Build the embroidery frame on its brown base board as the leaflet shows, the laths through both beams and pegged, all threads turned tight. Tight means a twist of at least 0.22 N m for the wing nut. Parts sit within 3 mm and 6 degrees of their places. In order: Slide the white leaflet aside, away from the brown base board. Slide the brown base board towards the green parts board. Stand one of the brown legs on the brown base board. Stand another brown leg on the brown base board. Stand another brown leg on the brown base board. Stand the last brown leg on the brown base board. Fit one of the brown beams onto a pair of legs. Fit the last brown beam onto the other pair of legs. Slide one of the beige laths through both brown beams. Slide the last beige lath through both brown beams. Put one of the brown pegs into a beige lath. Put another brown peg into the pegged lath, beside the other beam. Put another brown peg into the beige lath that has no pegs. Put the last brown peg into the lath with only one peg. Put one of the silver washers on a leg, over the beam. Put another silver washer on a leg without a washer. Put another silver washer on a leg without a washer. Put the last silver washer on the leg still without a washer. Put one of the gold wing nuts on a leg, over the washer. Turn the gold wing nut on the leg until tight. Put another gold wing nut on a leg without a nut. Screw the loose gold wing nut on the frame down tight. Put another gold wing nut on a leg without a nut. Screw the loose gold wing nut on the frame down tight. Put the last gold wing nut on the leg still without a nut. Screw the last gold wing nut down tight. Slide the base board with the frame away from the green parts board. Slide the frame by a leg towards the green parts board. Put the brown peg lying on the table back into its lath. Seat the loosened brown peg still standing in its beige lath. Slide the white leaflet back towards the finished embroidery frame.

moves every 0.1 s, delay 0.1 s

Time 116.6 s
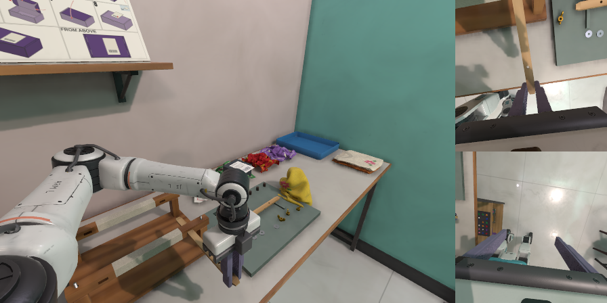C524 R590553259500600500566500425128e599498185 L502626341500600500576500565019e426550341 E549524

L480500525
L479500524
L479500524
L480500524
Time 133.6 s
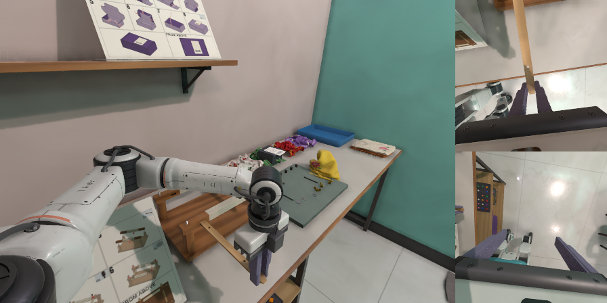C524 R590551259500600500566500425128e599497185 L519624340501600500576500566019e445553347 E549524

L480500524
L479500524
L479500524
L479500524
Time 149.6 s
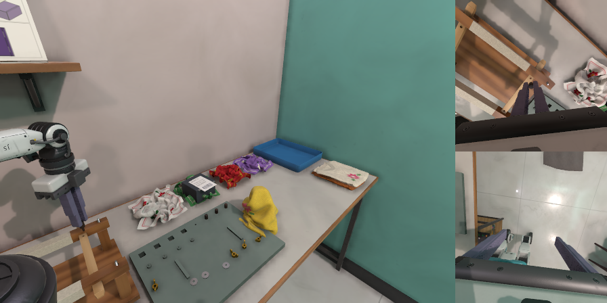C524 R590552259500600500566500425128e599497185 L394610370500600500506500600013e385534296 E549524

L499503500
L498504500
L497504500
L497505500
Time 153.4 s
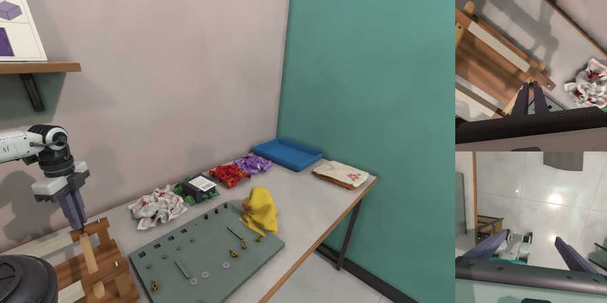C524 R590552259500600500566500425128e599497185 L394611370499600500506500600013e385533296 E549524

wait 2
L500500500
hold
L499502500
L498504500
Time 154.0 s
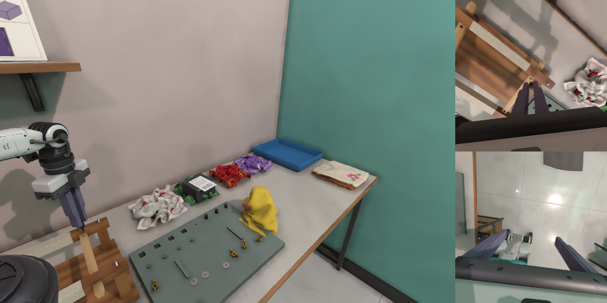C524 R590552259500600500566500425128e599497185 L394610370500600500506500600013e385533296 E549524

L498505501
L498505501
L498505500
L498505500
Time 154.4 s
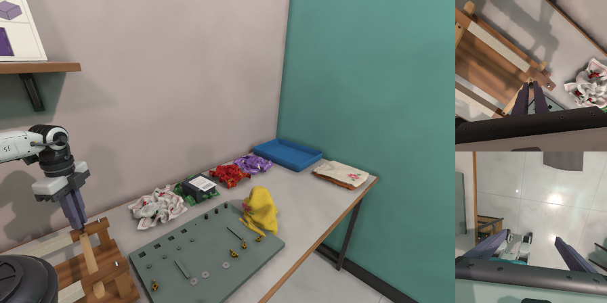C524 R590552259500600500566500425128e599497185 L393612370500600500506500600013e385533296 E549524

L498505500
L499505500
L500505500
L500505500e499505499
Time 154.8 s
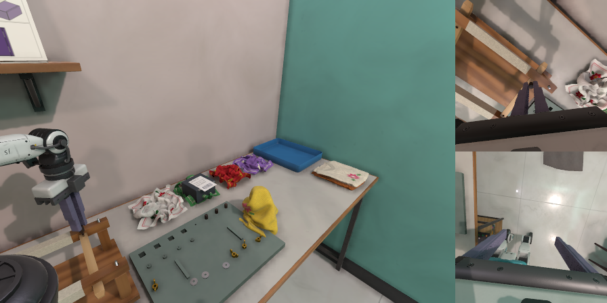C524 R590552259500600500566500425128e599497185 L393614370500600500506500600013e385534296 E549524

L500505500
L500505500
L500506500
L500506500
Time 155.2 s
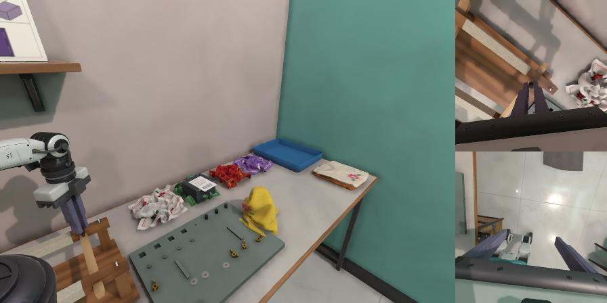C524 R590552259500600500566500425128e599497185 L393617370500600500506500600013e385535297 E549524

L500505500
L500505500
L500505500
L500505500
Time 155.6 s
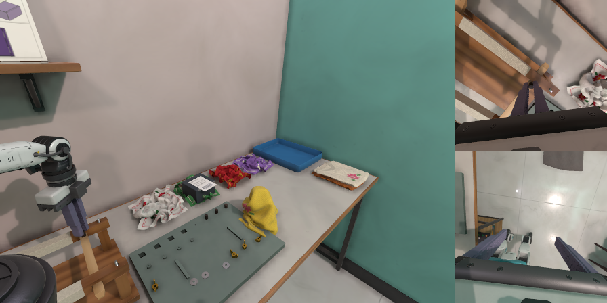C524 R590552259500600500566500425128e599497185 L393619370500600500506500600013e385536297 E549524

hold
L500501501
hold
L500501500
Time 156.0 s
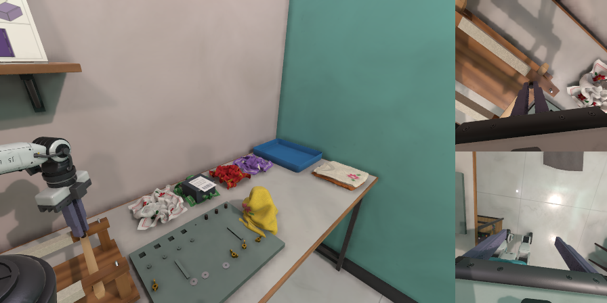C524 R590552259500600500566500425128e599497185 L393619370500600500506500600013e385536297 E549524

hold
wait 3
L500502500
L500504500
L500505500
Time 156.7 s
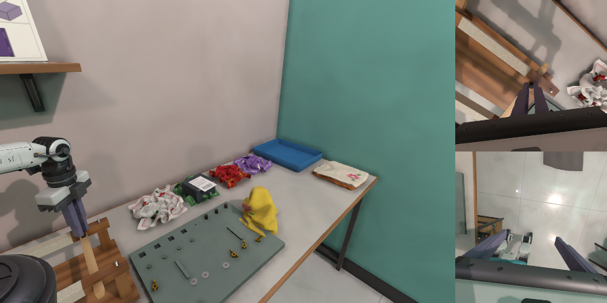C524 R590552259500600500566500425128e599497186 L393619370500600500506500600013e385535297 E549524

hold
hold
L500499500
L501493500
L502485500
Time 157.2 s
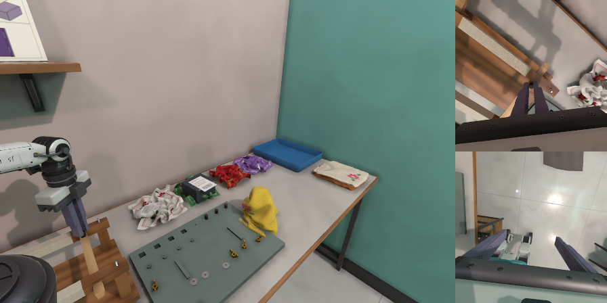C524 R590552259500600500566500425128e599497185 L393618370499600500506500600013e385535297 E549524

L504480500
L505482500500500501500
L505487500
L503493500
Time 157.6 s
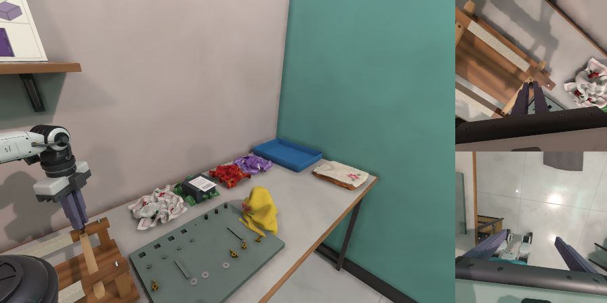C524 R590552259500600500566500425128e599497185 L395610370498600500506500600013e385533296 E549524

hold
hold
hold
L499502500
L498503500500500499500
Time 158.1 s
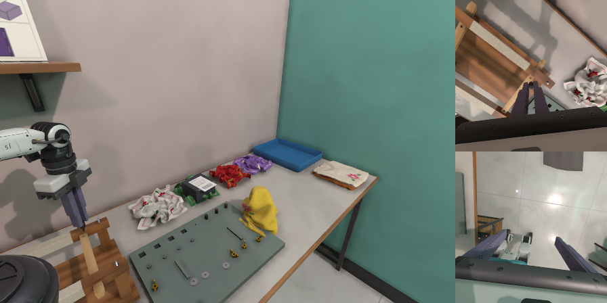C524 R590552259500600500566500425128e599497185 L395610370499600500506500600013e385533296 E549524

L497504500
L497505500
L497505500
L497504500
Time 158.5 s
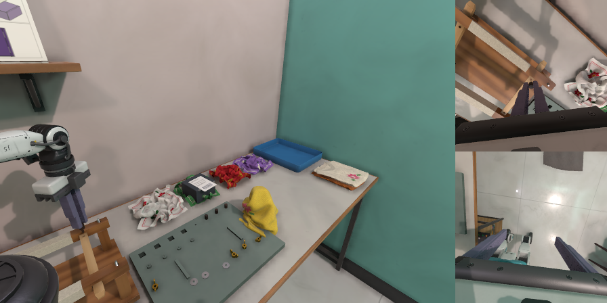C524 R590552259500600500566500425128e599497185 L394612370500600500506500600013e385533296 E549524

L498505500500500499500
L499505500
L499505500
L499505500e499505499
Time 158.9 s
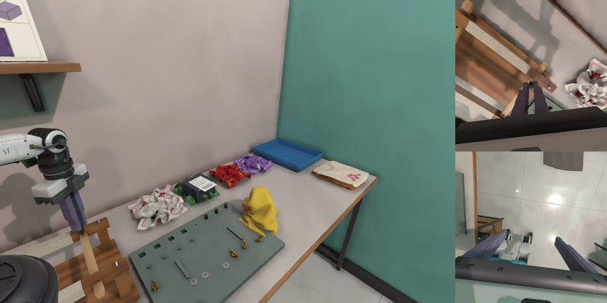C524 R590552259500600500566500425128e599497185 L393614370501600500506500600013e385534296 E549524

L500505500
L500505500
L500504501
L499504501
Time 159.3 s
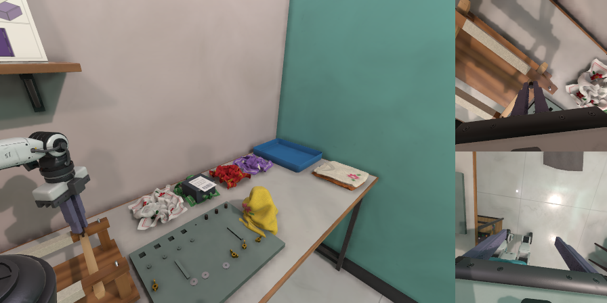C524 R590552259500600500566500425128e599497185 L393616370501600500506500600013e385535296 E549524

L500505500
L500505500
L500505500
L500505500
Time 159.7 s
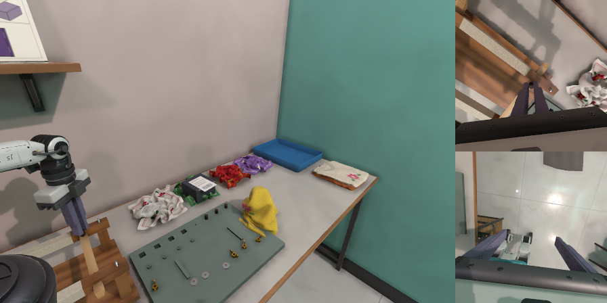C524 R590552259500600500566500425128e599497185 L392618370500600500506500600013e385536297 E549524

L500504500
hold
L500503500
hold
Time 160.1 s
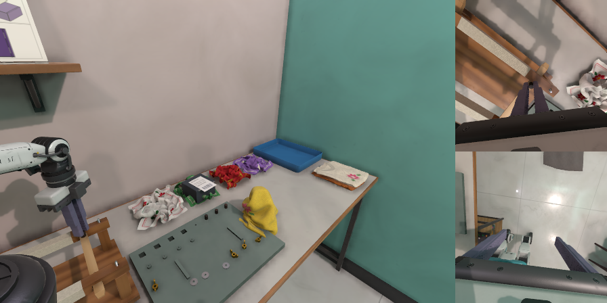C524 R590552259500600500566500425128e599497186 L392619370501600500506500600013e385536297 E549524

L500501500
hold
hold
hold
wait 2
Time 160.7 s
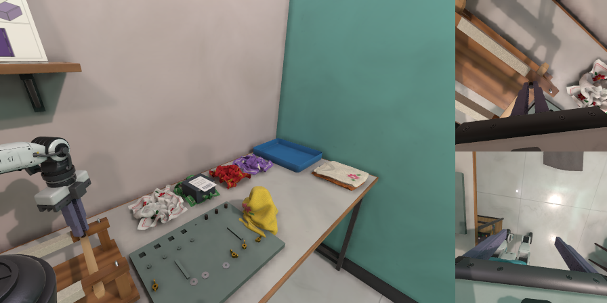C524 R590552259500600500566500425128e599497185 L392619370500600500506500600013e385536297 E549524

L500501500500500500512
hold
hold
L500500500
hold
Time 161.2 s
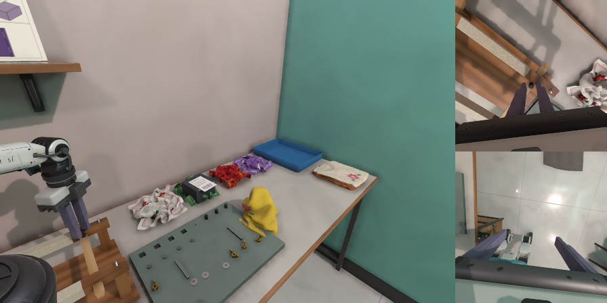C524 R590552259500600500566500425128e599497185 L392619370500600500506500600025e385536297 E549524

hold
hold
L500493500500500500505
L502486501500502500500
L513483507501509500500
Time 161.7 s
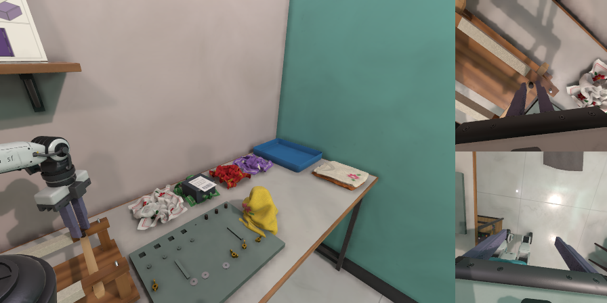C524 R590552259500600500566500425128e599497185 L393617370500600500506500600025e385535297 E549524

L526484514502518499500
L539493521502527499500
L547504525502532500500e511510527
L550511527503535500500
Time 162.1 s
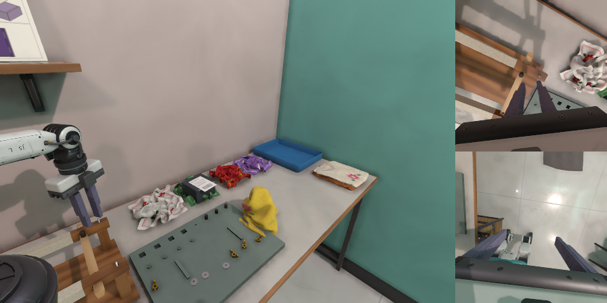C524 R590552259500600500566500425128e599497186 L406612378502600502538497593030e389536305 E549524

L550513527504535499500
L549514527504535500500
L549515527504535500500
L550515528505535500500
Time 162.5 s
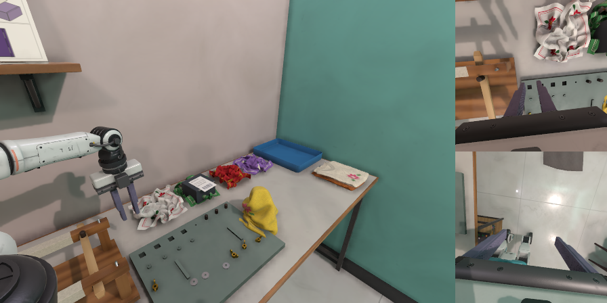C524 R590552259500600500566500425128e599497185 L428618390504600506580493559030e397540319 E549524

L550515528505535501500
L550515527505535501500
L550515527506535501500
L550515527506534502500
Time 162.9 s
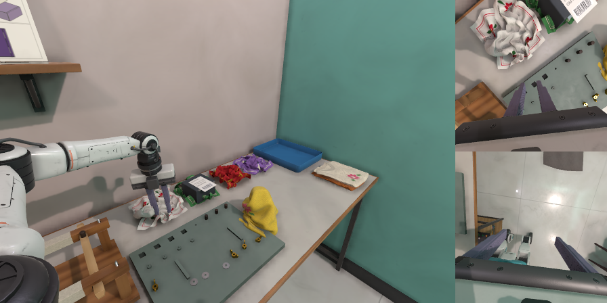C524 R590552259500600500566500425128e599497185 L448624400507599509599492515030e407544330 E549524

L549515527506534502500
L546513525506532502500
L540511522506528502500e535509516
L528508516505520502500e527504512
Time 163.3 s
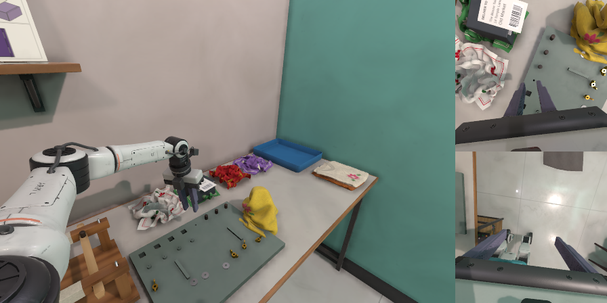C524 R590552259500600500566500425128e599497185 L469631412509599512593496464030e424551340 E549524

L517505510503512501500
L507502505
L501500501501501500500
hold
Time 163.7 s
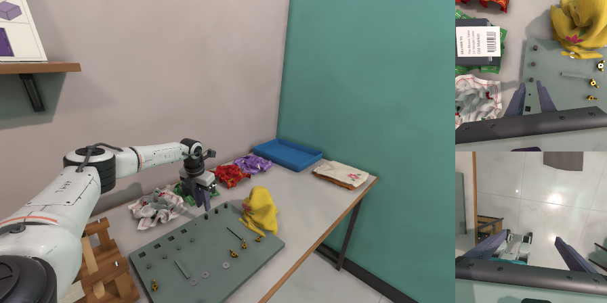C524 R590552259500600500566500425128e599497185 L478633417510598515583500445030e433552344 E549524

L500500500
L500501501
L501506501
L502512501
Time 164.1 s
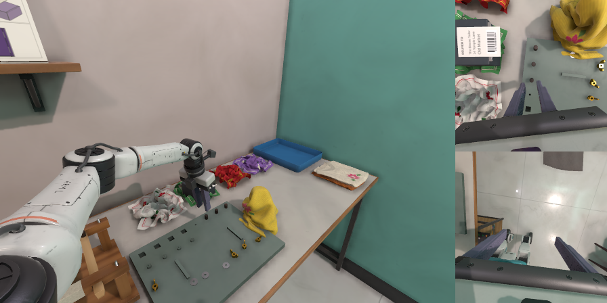C524 R590552259500600500566500425128e599497185 L478633417510598515583500445030e433552344 E549524

L502518502
L501521503
L502519503
L502515502
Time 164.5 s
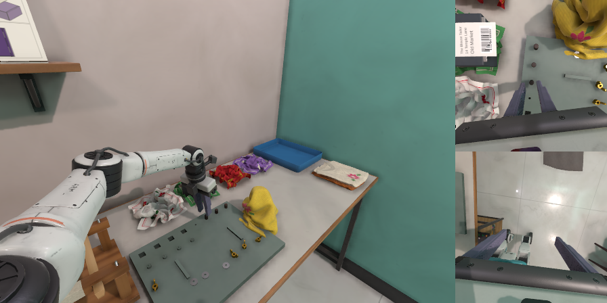C524 R590552259500600500566500425128e599497185 L479641418510598515583500445030e436555344 E549524

L501509502
L500505501
hold
hold
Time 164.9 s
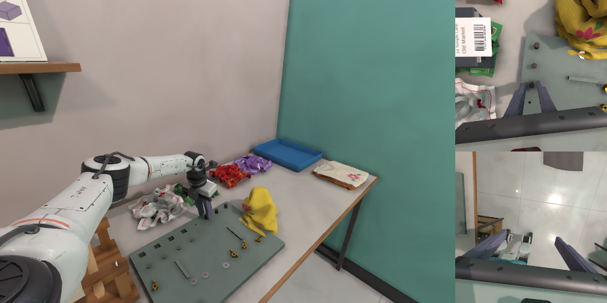C524 R590552259500600500566500425128e599497185 L479645418510598515583500445030e438557345 E549524

L500500500
hold
L500500500500500500470
hold
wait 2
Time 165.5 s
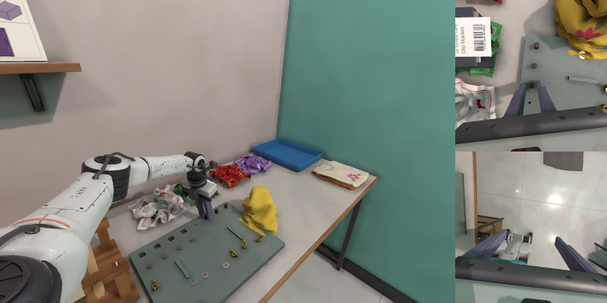C524 R590552259500600500566500425128e599497185 L479646418510598515583500445018e438557345 E549524

hold
hold
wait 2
L500493500
L500486500
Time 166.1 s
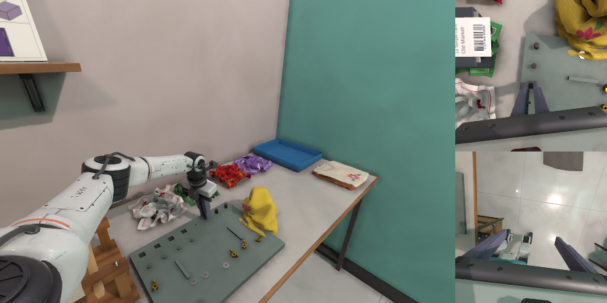C524 R590552259500600500566500425128e599497185 L479645418510598515583500445012e439557345 E549524

L499482500
L498480497499502500500
L491475488499509502500
L481472478499518503500
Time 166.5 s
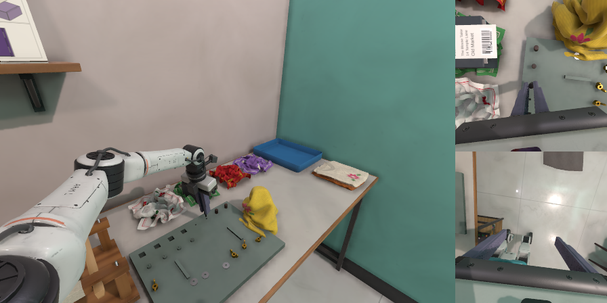C524 R590552259500600500566500425128e599497185 L479637417510598515582500442012e433553344 E549524

L471474467498527503500
L465479459497532503500
L463483456497535503500
L463486455497536503500
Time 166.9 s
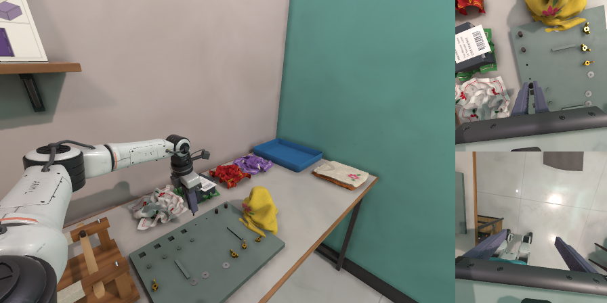C524 R590552259500600500566500425128e599497185 L468627405510599510556503418012e418548337 E549524

L463488455497536502500
L462488455496536502500
L462488455496536501500e469492467
L463489455497536500500e472492465
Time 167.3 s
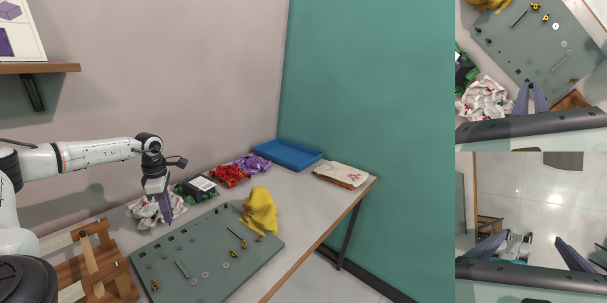C524 R590552259500600500566500425128e599497185 L451621385509600502505502400012e401542324 E549524

L463489455497536499500e474490462
L462489455496536499500e477491461
L463488456496536498500e480495461
L464488456496535497500
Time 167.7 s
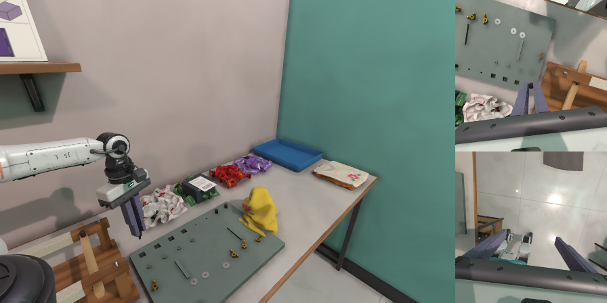C524 R590552259500600500566500425128e599497185 L433615363509599493447499416012e387538302 E549524

L466489459497533497500
L469491464497529497500
L478493475497521497500
L487496485498512498500e497502487
